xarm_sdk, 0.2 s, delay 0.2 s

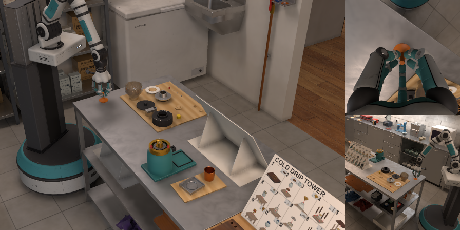R 466 -85 831, 0 1 -100, 83 56 0, 23, tips 0 -20 146, 18 -6 146, 11 15 146, -11 16 146, -19 -6 147. Base. Camera 1774 -1989 2146, -35 77 -54, 91 42 1
arm.set_servo_cartesian([465.9, -85.5, 830.6, 179.8, -0.2, 124.0])
arm.set_gripper_position(123)
arm.move_thumb(0.0, -20.0, 146.3)
arm.move_index(18.2, -6.1, 146.4)
arm.move_middle(11.0, 15.4, 146.1)
arm.move_ring(-11.4, 15.8, 146.5)
arm.move_little(-18.8, -6.2, 146.8)
base.move(0.0, 0.0, 0.0)

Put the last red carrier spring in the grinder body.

arm.set_servo_cartesian([465.9, -85.4, 841.8, 179.8, -0.3, 124.0])
arm.set_gripper_position(122)
arm.move_thumb(0.0, -20.3, 146.2)
arm.move_index(18.9, -6.4, 146.5)
arm.move_ring(-11.3, 15.5, 146.4)
arm.move_little(-19.4, -6.0, 147.0)
base.move(0.0, -0.2, 0.0)
